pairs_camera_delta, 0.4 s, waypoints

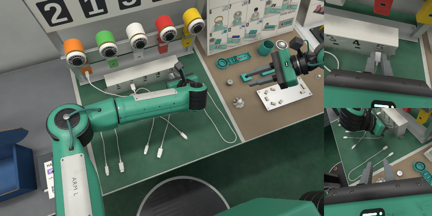R 300 -98 679, -78 23 58, 0 -93 37, 27. L 45 -128 820, -30 -44 85, 93 -32 16, 15. Base. Camera 766, 3 -37 -93

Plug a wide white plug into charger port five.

R: position x=+0 y=-1 z=+2 rotation rx=-0.1 ry=+0.0 rz=+0.0 | L: position x=-2 y=-4 z=+2 rotation rx=+0.6 ry=-0.2 rz=-0.1 grip=-14 | base forward=+0 left=+0 turn_left=+0.0
